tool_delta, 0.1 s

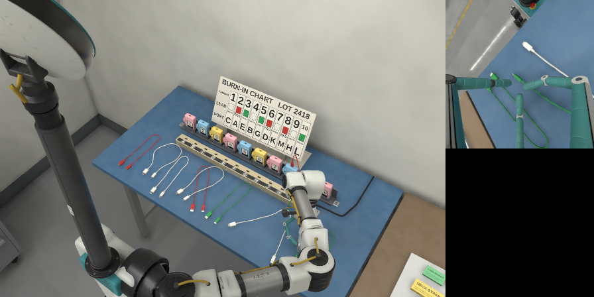R 216 1493 787, -14 89 -43, 27 46 85, 23, tips 0 -25 174, 12 7 167, -12 7 167. Base. Camera 2300, -3 75 66, 100 4 0

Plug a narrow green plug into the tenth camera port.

R500500500500500500505t500491503i500500500m500500500 B500500500
